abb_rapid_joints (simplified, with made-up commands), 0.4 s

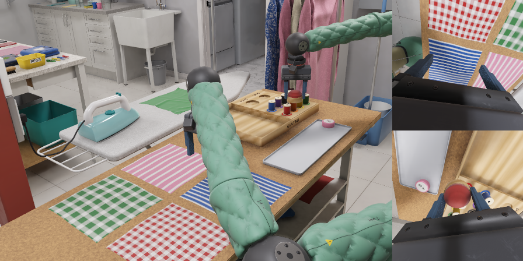R joints 129 47 -116 111 -65 85 -63, 698 -216 134, -1 0 -100, 87 50 -1, 58. L joints 106 71 -81 112 105 -110 -50, 639 451 182, 0 -1 -100, 100 -5 0, 110. Torso joints 446. Base. Camera 52 1203 706, 58 -70 -42, -79 -62 -5
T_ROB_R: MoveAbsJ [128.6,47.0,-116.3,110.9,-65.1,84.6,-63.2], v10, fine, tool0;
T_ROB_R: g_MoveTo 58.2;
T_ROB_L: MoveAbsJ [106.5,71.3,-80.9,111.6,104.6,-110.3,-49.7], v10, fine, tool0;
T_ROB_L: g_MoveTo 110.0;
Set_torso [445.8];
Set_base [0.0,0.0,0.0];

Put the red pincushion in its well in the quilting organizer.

T_ROB_R: MoveAbsJ [125.3,43.5,-116.8,99.0,-66.0,85.3,-71.3], v300, fine, tool0;
T_ROB_R: g_MoveTo 52.3;
